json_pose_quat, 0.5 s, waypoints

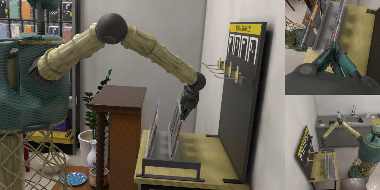R 741 -402 271, 3 53 -85, 92 -34 -18, 1. Base. Camera 96 -1779 717, 28 93 -23, 96 -28 5
{"arm": {"position": [0.741, -0.402, 0.271], "rotation": [0.220, -0.801, -0.532, -0.162], "gripper": 0.001}, "base": [0.000, 0.000, 0.000]}

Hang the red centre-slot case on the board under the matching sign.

{"arm": {"position": [0.789, -0.406, 0.449], "rotation": [0.200, -0.799, -0.538, -0.178], "gripper": 0.000}}
